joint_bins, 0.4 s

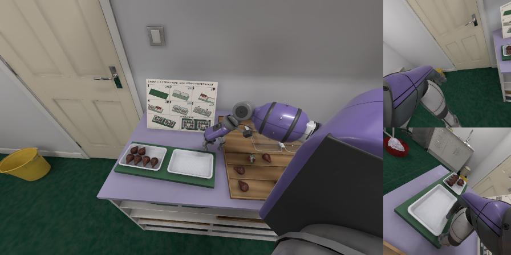R joints 16 67 -3 107 87 -62 -43, 396 -340 885, -3 -6 -100, 59 80 -7, 25, tips 15 19 125, 15 75 126, 6 43 74, -10 40 66. L joints 24 68 50 114 79 -109 7, 349 470 1180, 0 0 -100, -100 0 0, 96, tips 15 12 123, 21 -106 124, 4 -106 125, -13 -107 122. Torso joints 465. Base. Head -34 42. Camera 139 -47 1359, 61 -42 -68, -56 -83 0

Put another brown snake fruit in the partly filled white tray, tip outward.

27 117 225 133 158 100 45 67 128 128 128 128 128 128 128 128 128 128 128 128 127 127 128 128 127 128 128 255 128 128 128 128 128 128 128 128 128 128 128 128 129 128 128 128 128 128
